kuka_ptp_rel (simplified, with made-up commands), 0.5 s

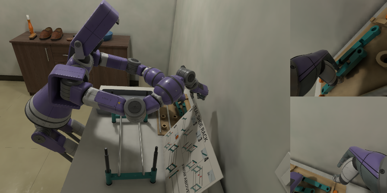R joints 109 27 -54 68 59 -72 46, 717 -113 233, 4 39 -92, 99 -10 -1, 15, tips 15 26 124, 15 68 126, 6 43 74, -10 40 66. L joints 104 12 -83 64 32 -79 53, 679 83 38, -2 34 -94, -100 -5 0, 6, tips 15 -31 124, 16 -61 126, 7 -44 71, -10 -40 63. Torso joints 363. Base. Camera 321 -990 830, 10 83 -56, 99 -9 4

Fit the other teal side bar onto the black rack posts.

R: PTP_REL {A1 -3.64, A2 -2.46, A3 -1.60, A4 -0.06, A5 -3.19, A6 3.84, A7 2.15}
R: GRIP(14.7)
L: PTP_REL {A1 6.96, A2 15.17, A3 3.67, A4 27.79, A5 9.16, A6 -5.10, A7 -9.99}
L: GRIP(0.0)
L: SET_middle({middle_x 0.1, middle_y -0.2, middle_z -4.1})
L: SET_ring({ring_x 0.0, ring_y -0.5, ring_z -3.2})
